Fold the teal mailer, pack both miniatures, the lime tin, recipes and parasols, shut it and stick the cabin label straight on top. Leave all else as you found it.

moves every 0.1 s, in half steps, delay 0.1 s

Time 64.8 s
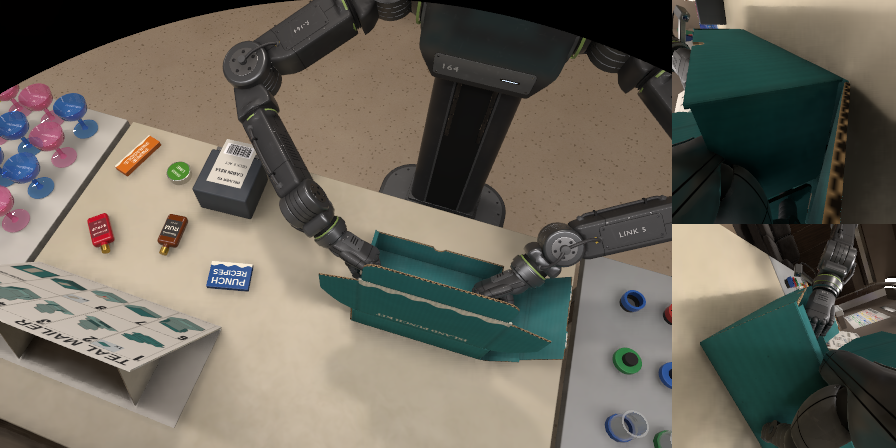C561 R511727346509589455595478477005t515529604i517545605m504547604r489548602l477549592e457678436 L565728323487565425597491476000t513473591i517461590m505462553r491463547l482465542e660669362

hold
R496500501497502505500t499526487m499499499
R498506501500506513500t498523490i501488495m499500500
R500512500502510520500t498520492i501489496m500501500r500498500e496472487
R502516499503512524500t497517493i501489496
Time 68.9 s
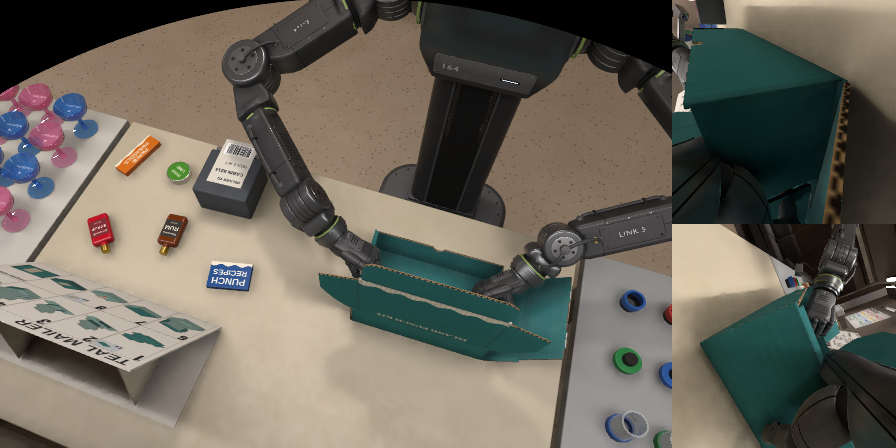C561 R511727346509589455595478477005t513528604i518544606m503546604r489547602l477548592e456677436 L565728323488565425597491476000t513473591i517461590m505462553r491463547l482465542e660669362

hold
hold
R496500501497502505500t498526488i499486494m501498499
R498506501500506515500t498523490i499488495m501499500r501498499l499497499
R498512501502510520500t497521491i499488495e497472484
R502518499505512524500t497518493i498488495e500470479
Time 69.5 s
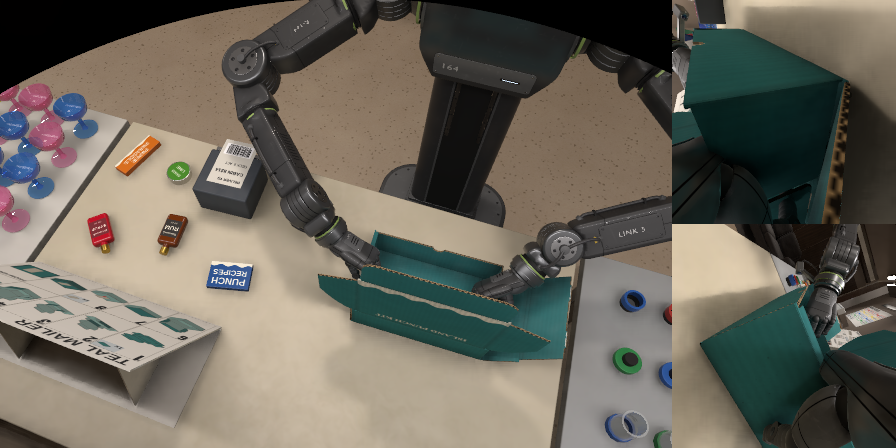C561 R510728346505590456595483475005t512530604i519546606m504548605r490548603l477549592e456675434 L565728323488564425597490476000t513473591i517461590m505462553r491463547l482465542e660669362

R504520499506512525500t497516494m500498499r500497499l500496499e503472474
R501524498506512525500t498515494i498488495r500498499
R499522498503510518500m500499499
Rt500514495i500489496
Rt504513496i499490496
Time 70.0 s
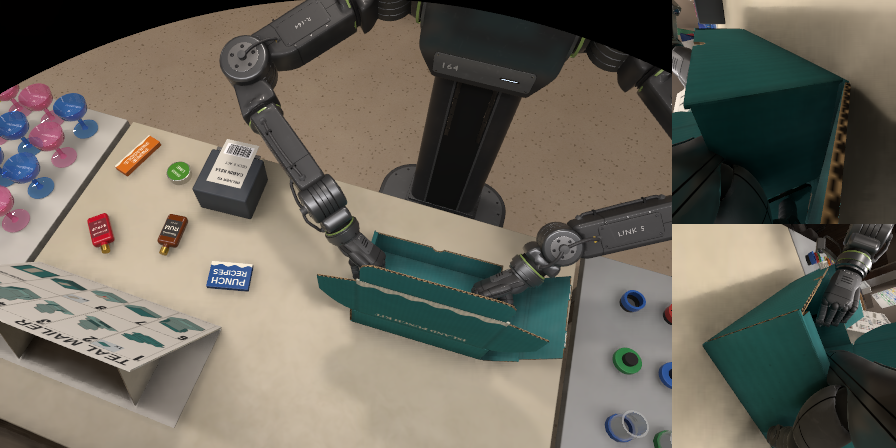C561 R510729346488591459595498468005t509529604i518546606m504547604r490547602l476547592e457670430 L565728323488564424597490476000t513473591i517461590m505462553r491463547l482465542e660669362

hold
R497516497501500502500
hold
Rt504513496
hold
R496516499t503511497i499491497r500499500
R496518499502498499500t503510497i499492497l501499500
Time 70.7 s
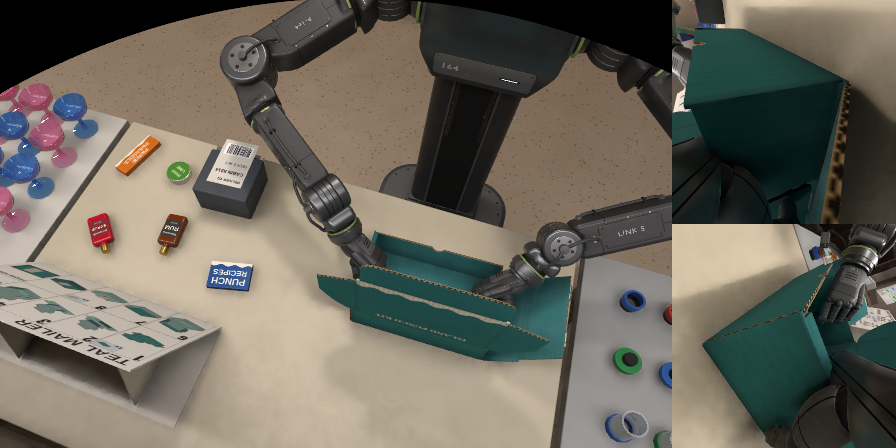C561 R511729346486590459594500467005t511529604i518546606m504547604r490547602l476547592e457670430 L565728323488564424597490476000t513473591i517461590m505462553r491463547l482465542e660669362

R493520498t503509497m499500500
R493522498t503509498i499493497
R493524498501496502500t503508498
R491526498
Ri500493498
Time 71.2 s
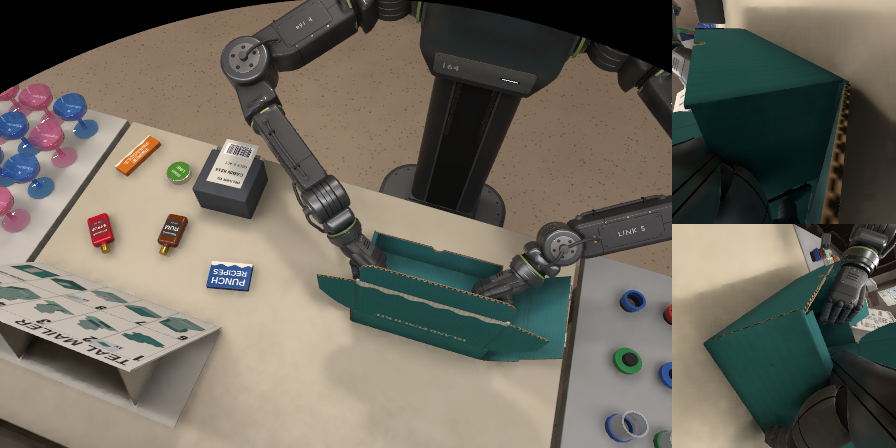C561 R511730346487591460595500469006t511528604i517546606m503548604r490547602l476546592e457670430 L565728323488564424597490476000t513473591i517461590m505462553r491463547l482465542e660669362

hold
Rt502508498
R491524498498498499500
hold
hold
hold
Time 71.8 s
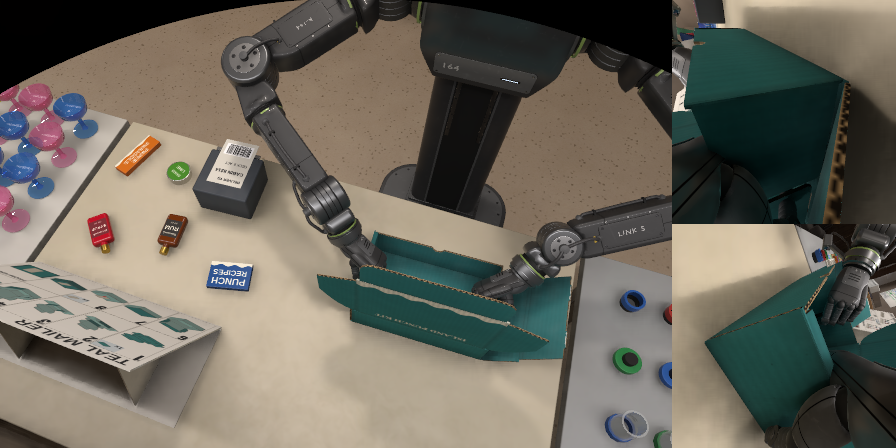C561 R511730346487591460595500469006t511528604i518546606m503548604r490547602l476546592e457670429 L565728323488564424597490477000t513473591i517461590m505462553r491463547l482465542e660669362

hold
L503512497t502490495i501506495
Rt502507498 L503510497t500501500i500501500
L503508497i500499500
L501504498t500501500i500498501
L501502498t500502500i500497501
L501492498t500503499i500497501
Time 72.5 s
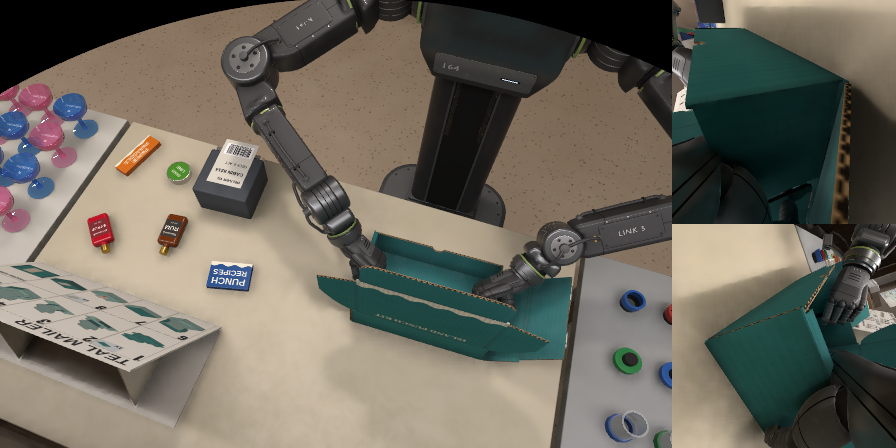C561 R511730346487591460595500469006t511528604i518546606m503548604r490547602l477546592e457670429 L565728323488564424597490477001t512475591i517459591m505462553r491463547l482465542e660669362

L502456501t501508499i499488501m500501503r500502502l501502502
L504420505497502505500t501513498i498483500m500501506r500502503l501502504
L506416507509502503500t500514500i497479500m500501507r500502506l500501503
L509436508525500501500i497485500m500500505l500501505
L514458506538500501500t499503500m500500504
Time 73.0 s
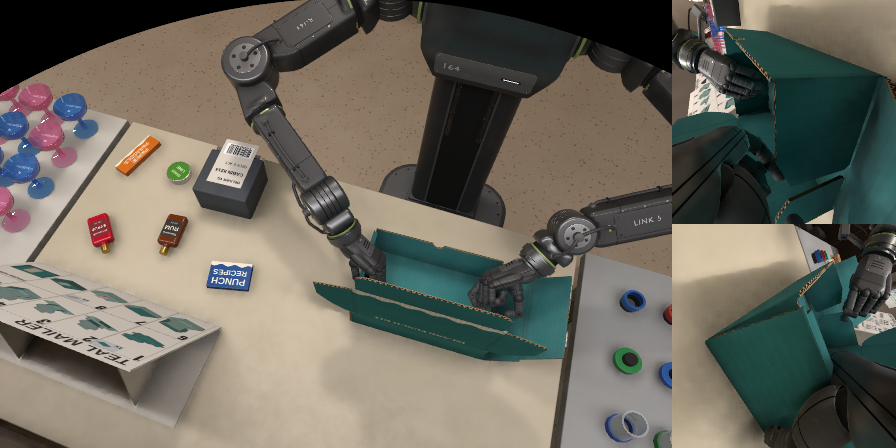C561 R510730346487591460595500470006t511528604i518545606m503548604r490547602l477546592e457671430 L567716325486566426597493476026t513490591i514438591m505464560r491466552l482467546e664661363

L514466504544500499500t500498500r500500502
L516470504546498501500t501496500r500500502
L515470502546498499500l501500502
L515470502546498499500
L515470500546498499500r500500501e496458501
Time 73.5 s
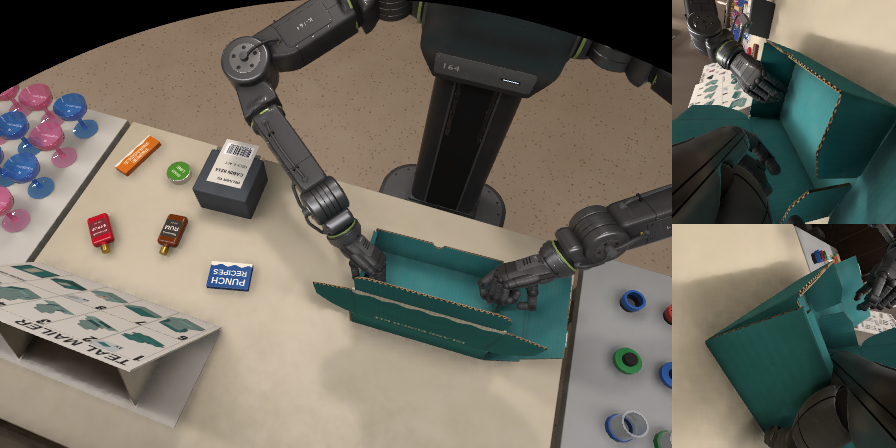C561 R510730346488591460595500470006t511528604i518545606m503548604r490547602l477546592e457671430 L571711326487585450597500475025t514487591i513435591m505464562r491466555l482467550e664648363

L513472500548498500500
L511474503544498501500
L507482502534500500500
L503490503
hold
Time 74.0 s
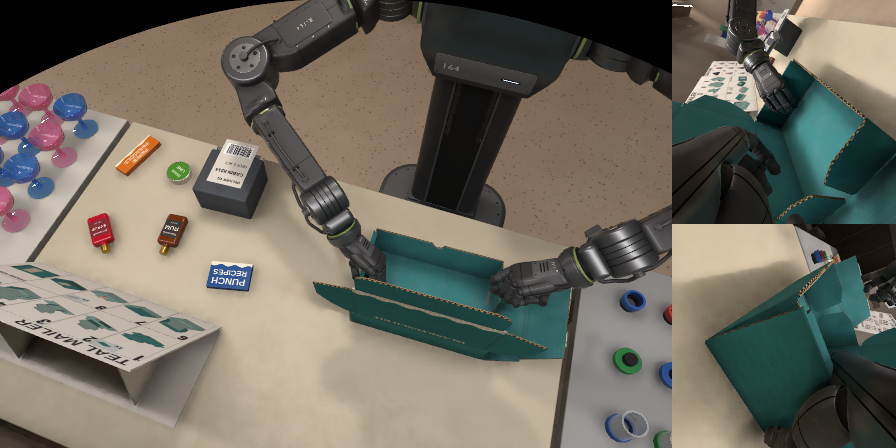C561 R511730346487591460595500470006t511528604i518545606m503548604r490547602l477546592e457671430 L574706328487596474597507476025t514487591i513435591m505464562r491466555l482467550e665646363

hold
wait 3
L495502497
L493504496
hold
hold
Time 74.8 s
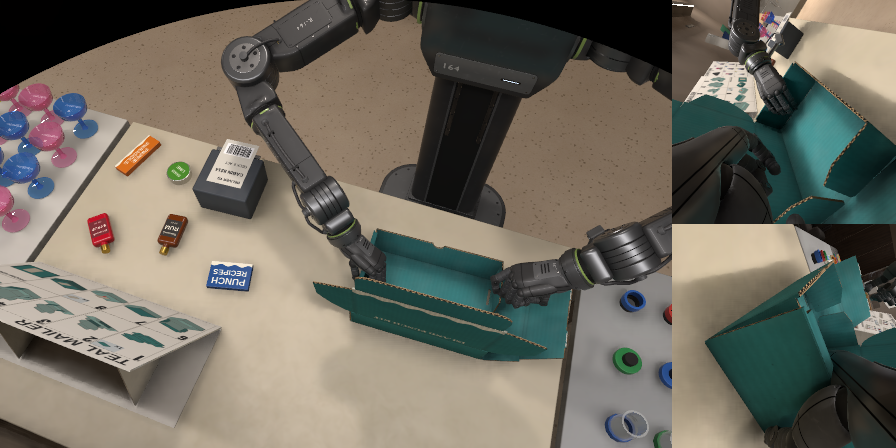C561 R510730346488591460595500470006t511528604i518545606m503548604r490547602l477546592e457671430 L573706328487596475597507476025t514487591i513435591m505464562r491466555l482467550e664646363

hold
R490524501499498498500
R490524501499498496500t503515495i499490496m500498500r500499499l500499500
R489524503496496493500t504525490i498485493m501496498r500497499l501498499
R489524503496496493500t505530486i498482491m501494497
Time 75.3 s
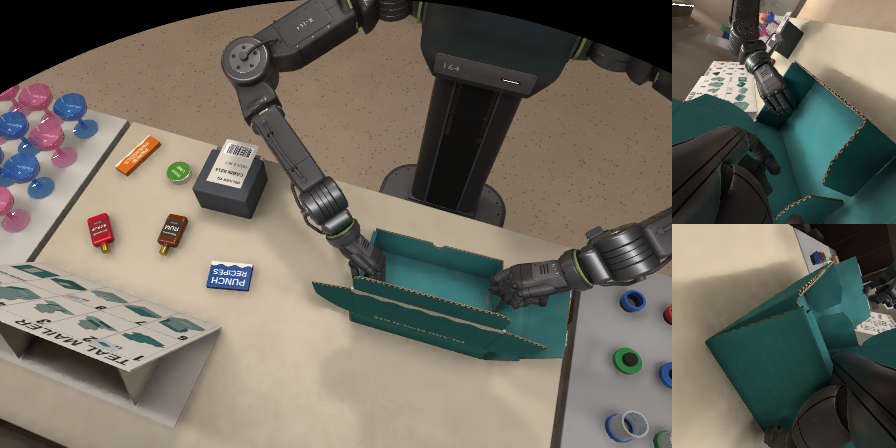C561 R510730346489591459595498470005t511528604i519545606m503547604r490546602l477546592e457671430 L573707328487596475597507476025t514487591i513435591m505464562r491466555l482467550e664646363

hold
Ri496482491m500495498r500497499
hold
R492524502
hold
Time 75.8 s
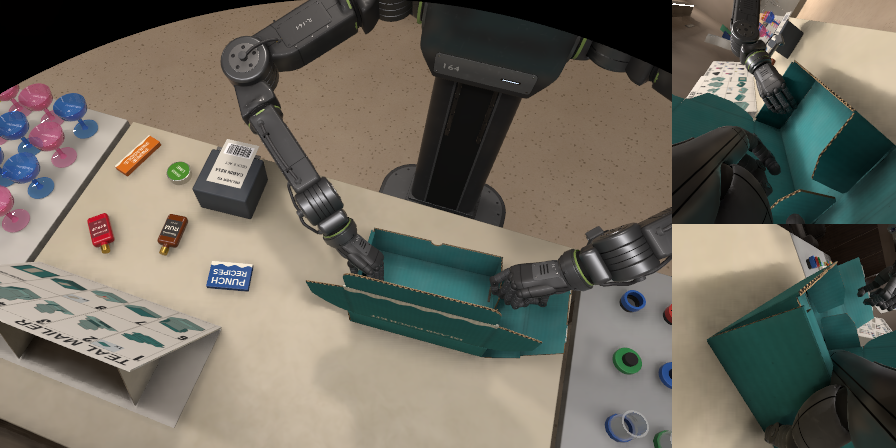C561 R510730346492590458596495471004t512529604i519545606m504546604r489546602l477545591e456672431 L573707327487596475597507476025t514487591i513435591m505464562r491466555l482467550e664646363

hold
R494516502 L522476491506490492500
R497508503 L548454479511484486500
R497506503 L576450467508484485500e533478526
L593464462503490489500e541490532
L605480460498496492500e546502536
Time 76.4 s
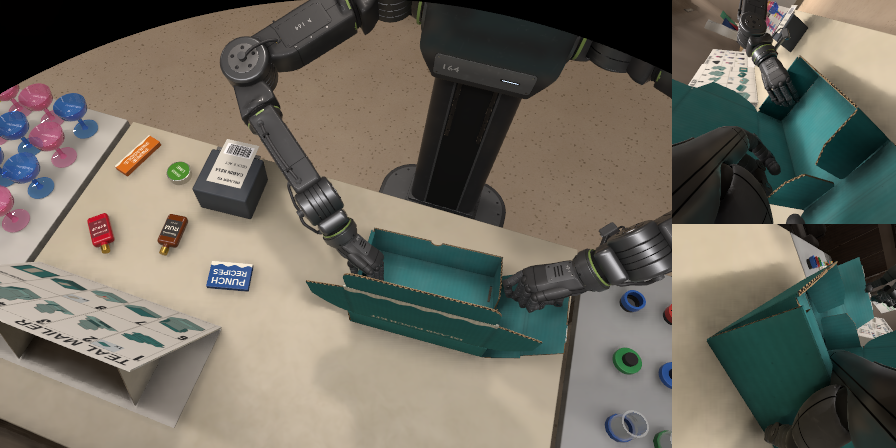C561 R510730346492591458596496472004t512529604i519545606m504546604r489546602l477545591e456671432 L581701324495597478599502483025t514487591i513435591m505464562r491466555l482467550e669643366

L611492458496500493500e544508537
L611504458494502495500
L604518458494502495500
L578548468494502495500
L547576482
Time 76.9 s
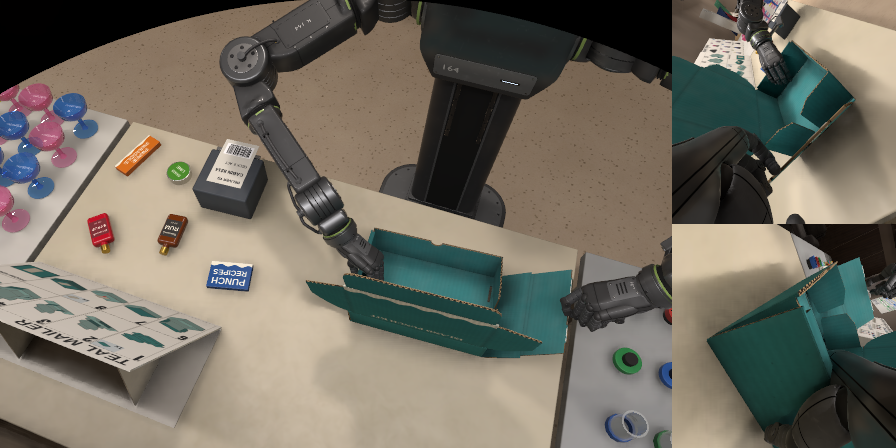C561 R510730346492591458596496472004t512529604i519545606m504546604r489546602l477545591e456671432 L603701315498597475599498484025t514487591i513435591m505464562r491466555l482467550e677647373

L521568494
hold
L501514502
hold
hold
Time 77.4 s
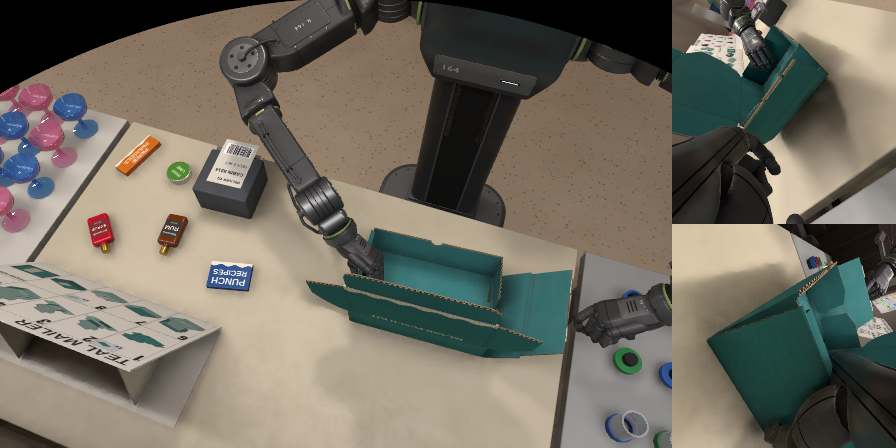C561 R510730346492591458596496472004t512529604i519545606m504546604r489546602l477545591e456671432 L608711313499597474599497483025t514487591i513435591m505464562r491466555l482467550e677650373

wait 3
L499496502
hold
hold
L499498502
hold
hold
Lt500501501i500499502m500500501
Lt500504506i500494508m499499510r500500503l500500501
Lt501512512i502485513m498491527r500499521l501502512
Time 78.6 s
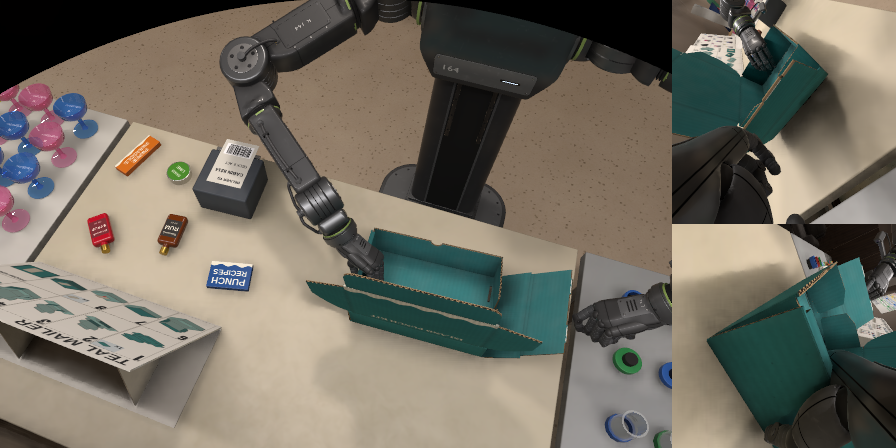C561 R510730346492591458596496472004t512529604i519545606m504546604r489546602l477545591e456671432 L608710313499597474599497483025t514487591i513434593m505464563r491466555l482467550e677650373

Lt500519512i502483511m498466540r498478543l499492531
Lt501519507i504486505m499450533r495452543l495467539
Lt499513501m500455516r497446526l493445524
Lt499506499i503495499m500478502r500462506l493453506
Lt498502499m500490499r502486498l498473494
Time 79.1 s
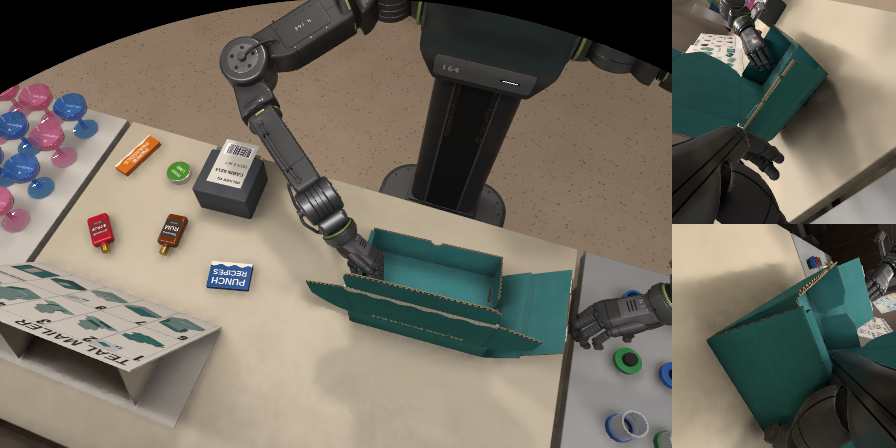C561 R510730346492591458596496472004t512529604i519545606m504546604r489546602l477545591e456671432 L608710313499597474599497483081t514509604i517414605m504416606r488420604l477429592e677650373

Lm500496500r501494499l500491496
Li500499500m500497500
Lr500498500
hold
hold
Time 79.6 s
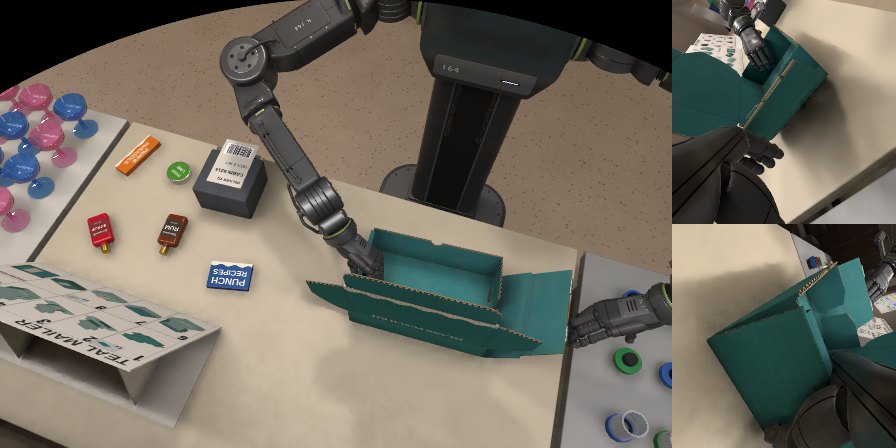C561 R510730346492591458596496472004t512529604i519545606m504546604r489546602l477545591e456671432 L608711313499597474599497483081t512510603i518411604m503411605r489410602l476412586e677650373

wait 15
L493500504501500502500t500498501i500501500m500501500
L469504516502506512500t500490501i500506501m500506500r500506500l501504502
L440510529504512522500i500511501m500512500r500511500l501508504e485508486
L417508537501518525500t500493501i500507501m500511500r500511500l501508504
L405500539498518521500t500495500i500506500m500505500r500504500
L402482534491518511500t500496500i500501500r500503500l500503502
